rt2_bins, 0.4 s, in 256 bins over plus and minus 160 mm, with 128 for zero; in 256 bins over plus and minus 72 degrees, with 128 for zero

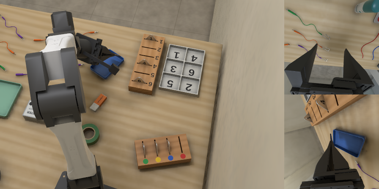R 471 -204 68, 63 -23 -74, -75 7 -66, 1. L 397 296 113, -1 -2 -100, 0 100 -2, 75. Camera -87 -493 890, 47 16 -87, 32 -95 0

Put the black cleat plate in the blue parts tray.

0 132 135 115 128 126 130 255 128 128 128 128 128 128 0
